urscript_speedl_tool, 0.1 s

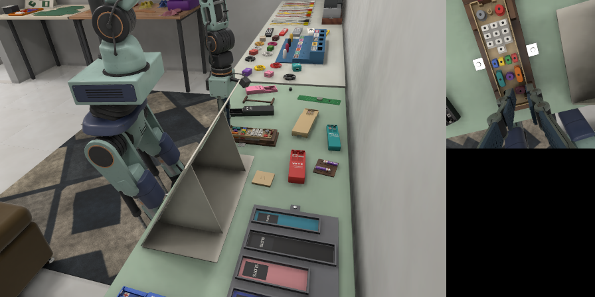R -26 538 938, 0 100 0, -28 0 -96, 21. Base. Camera 588, -3 56 83, 100 6 0

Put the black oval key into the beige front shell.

speedl(in_tool([0.004, -0.014, -0.070, 0.00, 0.00, -0.04]), a=5)
rq_move(216)
set_base([0.000, 0.000, 0.00])
